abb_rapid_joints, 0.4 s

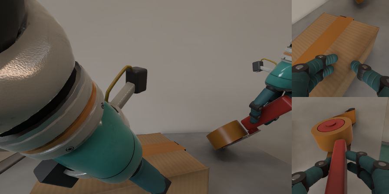R joints 77 131 -78 131 -90 43 -57, 367 -482 157, 42 -6 -90, -11 -99 1, 18, tips 0 -18 145, 12 16 146, -12 18 147. L joints 101 33 -86 132 -149 71 -28, 369 -124 123, 48 -56 -67, -87 -42 -26, 25, tips 0 26 145, 12 -12 145, -12 -19 147. Torso joints 442. Base. Camera 185 -43 246, 88 -47 -9, -47 -88 0
T_ROB_R: MoveAbsJ [77.0,131.1,-77.5,130.8,-89.8,42.9,-57.3], vmax, fine, tool0;
T_ROB_R: g_MoveTo 17.6;
T_ROB_R: Set_thumb [0.0,-18.0,145.4];
T_ROB_R: Set_index [11.5,15.6,146.5];
T_ROB_R: Set_middle [-11.5,17.9,146.8];
T_ROB_L: MoveAbsJ [100.7,33.1,-85.6,131.6,-149.1,70.6,-27.6], vmax, fine, tool0;
T_ROB_L: g_MoveTo 25.0;
T_ROB_L: Set_thumb [0.0,26.5,145.1];
T_ROB_L: Set_index [11.5,-12.4,145.3];
T_ROB_L: Set_middle [-11.5,-18.8,147.0];
Set_torso [441.8];
Set_base [0.0,0.0,0.0];

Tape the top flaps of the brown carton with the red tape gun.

T_ROB_R: MoveAbsJ [71.7,128.8,-81.7,132.4,-93.6,41.0,-54.8], vmax, fine, tool0;
T_ROB_R: g_MoveTo 3.3;
T_ROB_R: Set_thumb [0.0,-6.6,141.4];
T_ROB_R: Set_index [11.5,10.4,145.5];
T_ROB_R: Set_middle [-11.5,8.3,143.4];
T_ROB_L: MoveAbsJ [100.2,33.0,-86.0,130.9,-148.8,70.2,-27.5], vmax, fine, tool0;
T_ROB_L: g_MoveTo 10.4;
T_ROB_L: Set_thumb [0.0,21.4,144.5];
T_ROB_L: Set_index [11.5,-12.1,145.2];
T_ROB_L: Set_middle [-11.5,-11.3,145.6];
